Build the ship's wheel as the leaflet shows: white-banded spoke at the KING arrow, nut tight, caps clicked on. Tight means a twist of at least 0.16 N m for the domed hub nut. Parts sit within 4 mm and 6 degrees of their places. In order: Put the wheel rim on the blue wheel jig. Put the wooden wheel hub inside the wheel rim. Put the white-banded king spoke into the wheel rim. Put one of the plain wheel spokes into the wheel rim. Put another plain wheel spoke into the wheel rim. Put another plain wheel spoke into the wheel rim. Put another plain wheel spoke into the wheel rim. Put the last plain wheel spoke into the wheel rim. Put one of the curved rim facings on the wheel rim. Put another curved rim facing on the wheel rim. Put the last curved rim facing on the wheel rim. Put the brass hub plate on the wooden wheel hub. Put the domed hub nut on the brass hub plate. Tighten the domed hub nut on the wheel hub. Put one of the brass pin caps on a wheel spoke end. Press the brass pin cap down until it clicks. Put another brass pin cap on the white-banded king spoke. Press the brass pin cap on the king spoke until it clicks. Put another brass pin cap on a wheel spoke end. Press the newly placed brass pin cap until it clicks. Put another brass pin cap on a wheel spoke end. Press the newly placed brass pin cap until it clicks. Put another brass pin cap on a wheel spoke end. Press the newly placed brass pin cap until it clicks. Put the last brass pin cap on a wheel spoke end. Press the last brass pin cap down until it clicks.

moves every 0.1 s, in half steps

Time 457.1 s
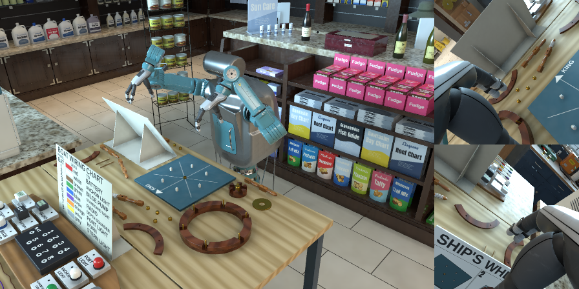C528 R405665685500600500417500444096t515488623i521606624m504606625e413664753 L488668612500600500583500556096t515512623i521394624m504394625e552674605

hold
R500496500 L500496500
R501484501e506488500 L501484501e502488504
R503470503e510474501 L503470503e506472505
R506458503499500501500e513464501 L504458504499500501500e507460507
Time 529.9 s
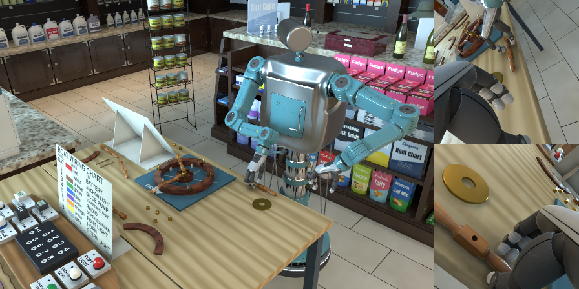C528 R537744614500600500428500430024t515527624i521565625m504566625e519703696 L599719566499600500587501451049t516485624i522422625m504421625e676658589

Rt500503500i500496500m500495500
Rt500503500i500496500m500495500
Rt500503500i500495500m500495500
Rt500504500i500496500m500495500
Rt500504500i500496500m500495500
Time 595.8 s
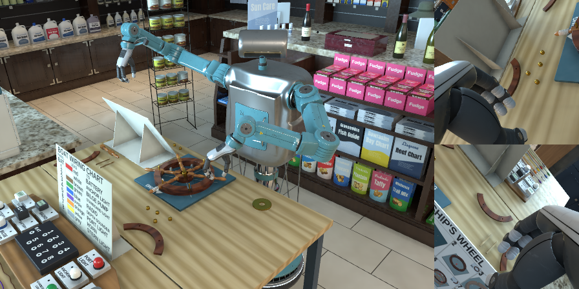C528 R391644700515597520442525423032t515524625i521569625m504570625e442629748 L495693555500600500599500513030t515476624i521431625m504430625e589664550

hold
hold
R489520496502502498500i500501500 L514496484500504500500
R472542492503506495500 L529490463500508500500
R455568487505512495500 L545484440500512500500
R445584482507514495500 L555480427500516500500
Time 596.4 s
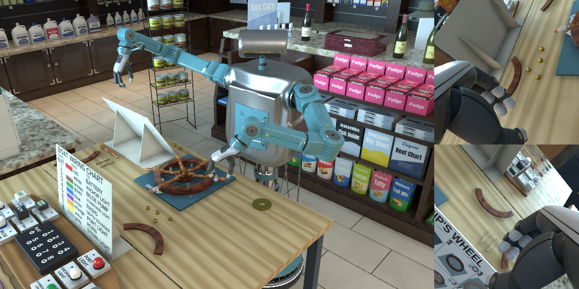C528 R386652698518596522439528426032t515524625i521570625m504570625e441630746 L500692548500600500600500507030t515476624i521431625m504430625e594662550

R443588483507514495500 L564478417500516500500
R449578486507514495500e482500462 L566478415500518500500
R462558490505510495500 L565478413500518500500
R475536494502506498500 L564476415500518500500
R487520496 L561478424500516498500
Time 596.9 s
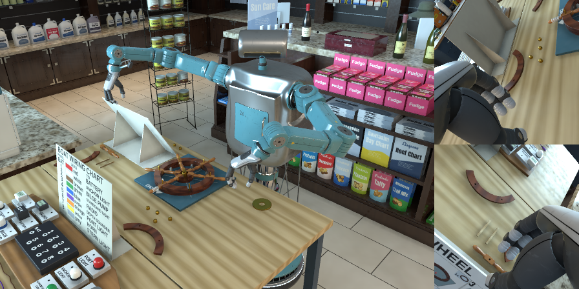C528 R375670695526593524434536434032t515524625i521570625m504570625e436631737 L517686525499600500600501491030t515476624i521431625m504430625e602659550

R496506499 L553482435500514498500
L537488452500510498500
L523492468500506500500
L512496484
hold
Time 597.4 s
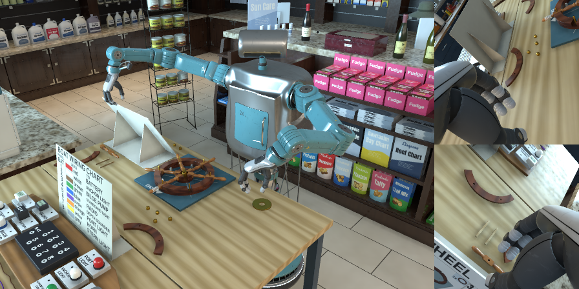C528 R374671695525594524433535434032t515524625i521570625m504570625e436631736 L526683514499600501599501483030t515476624i521431625m504430625e601657550

L500500500498500498500
hold
hold
hold
Re496512499
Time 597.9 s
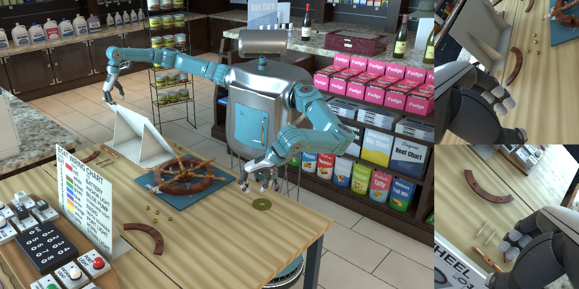C528 R374671695525594524433535434032t515524625i521570625m504570625e436631736 L526683514500600500599500483030t515476624i521431625m504430625e601657550

hold
Re493518497
Re496522499
Re496522499
Re495518497
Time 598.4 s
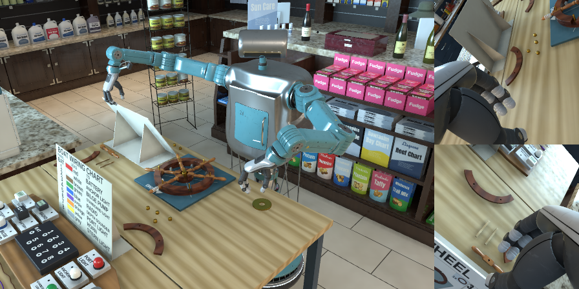C528 R374670695525594524433535434032t515524625i521570625m504570625e435636736 L526682514500600500599500483030t515476624i521431625m504430625e601656550

Re495520497
hold
hold
hold
hold
R505516505
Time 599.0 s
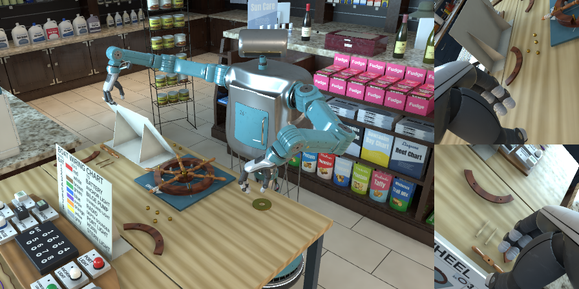C528 R374670695525594524433535434032t515524625i521570625m504570625e434639736 L526683514500600500599500483030t515476624i521431625m504430625e601656550

R510532513502500500500
R515540518
R517544518
R519546517
R517544516
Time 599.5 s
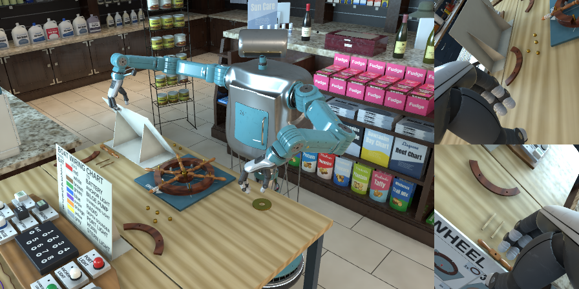C528 R377680699525593525433536435032t515524625i521570625m504570625e437643744 L526683514500600500599500483030t515476624i521431625m504430625e601656550

R514536514
R512528510
R507514507
hold
R500500500
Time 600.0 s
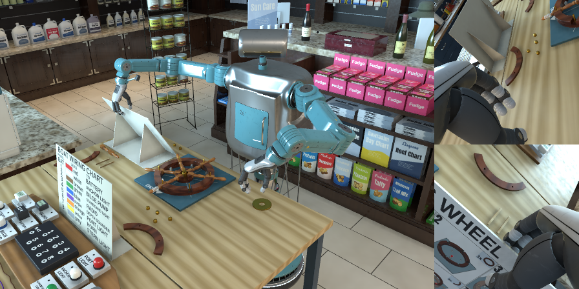C528 R380687701525593525433536435032t515524625i521570625m504570625e440645748 L526683514500600500599500483030t515476624i521431625m504430625e601656550

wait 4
R498500500
hold
hold
hold
Rt500506500i500496500m500495500
hold
Rt500506500i500496500m500495500
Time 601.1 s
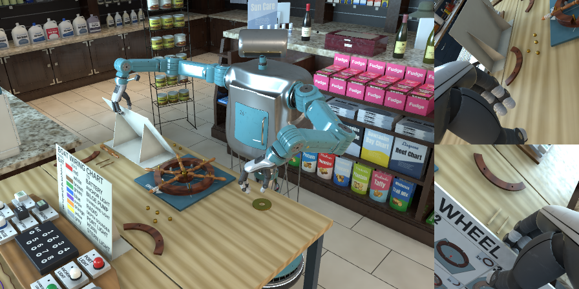C528 R380687701525593525433536435025t515528625i521567625m504567625e439645748 L526683514500600500599500483030t515476624i521431625m504430625e601656550

Rt500505500i500496500m500495500
Rt500505500i500496500m500495500
Rt500505500i500496500m500495500
Rt500505500i500496500m500495500
Rt500506500i500496500m500495500
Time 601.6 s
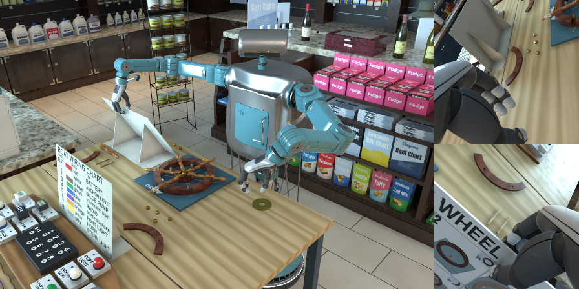C528 R380687701525593525433536435011t516535625i521562625m505559625e439645748 L526683514500600500599500483030t515476624i521431625m504430625e601656550

Rt500506500i500496500m500495500
Rt499506500i500496500m500495500
Ri500495500m500499499
Rt500502499i500495500m500500499
Ri500495500
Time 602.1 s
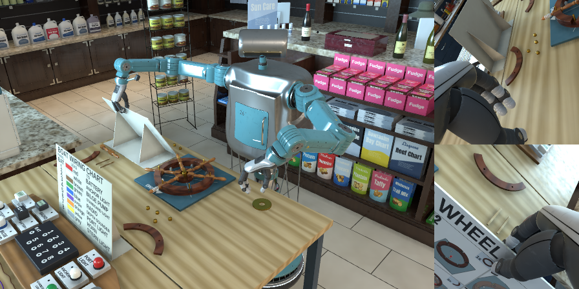C528 R380687701525593525433536435001t515540625i521556626m504556626e439645748 L526683514500600500599500483030t515476624i521431625m504430625e601656550

Rt501510497i499495498m500496499
Rt502525489i498486493m500491496
Rt505538479i498478487m500486493
Rt505539476i498475486m501485492
R500500502t506538477
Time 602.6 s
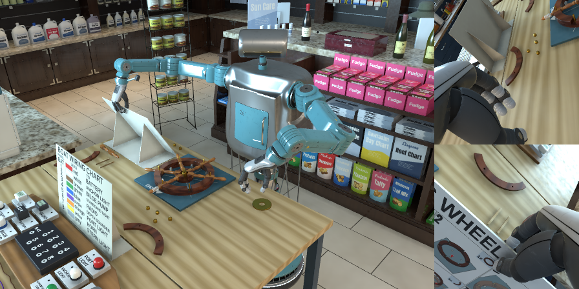C528 R380687701525593525433536435000t515543624i521555625m505555625e439645748 L526683514500600500599500483030t515476624i521431625m504430625e601656550

R507494509t505537478
R517488516
R523484521498502502500t504537478i497476487
R524482523
R522476521
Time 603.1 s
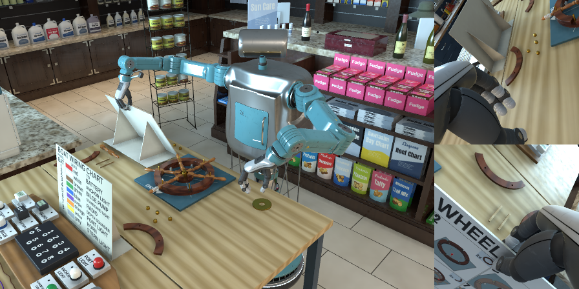C528 R384684706524594524432534435000t516543624i522554625m509555625e443645753 L526682514500600500599500483030t515476624i521431625m504430625e601656550

R519470517
R512456510
R505440503
R500434498t505538477m496484491
R500436498
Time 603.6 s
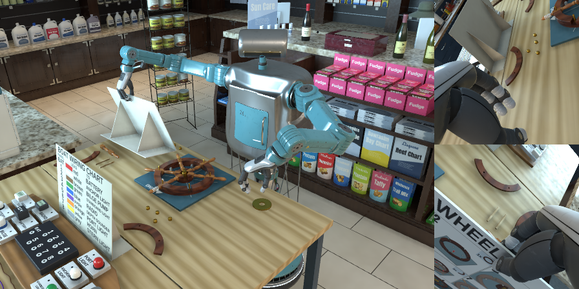C528 R387672708524594524432534435000t516543624i522554625m507555625e443644753 L526683514500600500599500483030t515476624i521431625m504430625e601656550

R500448498
R500462500m501486493
R500478500
hold
hold
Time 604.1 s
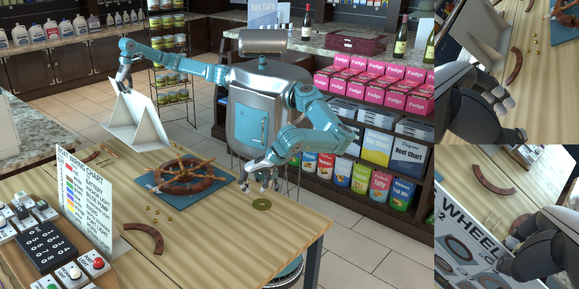C528 R387663708525594524432534435000t515543624i521554625m501554625e441642750 L526683514500600500599500483030t515476624i521431625m504430625e601656550

hold
R505498505500510498500
R508498513500520498500
R509498521500528500500
R510498523502530500500
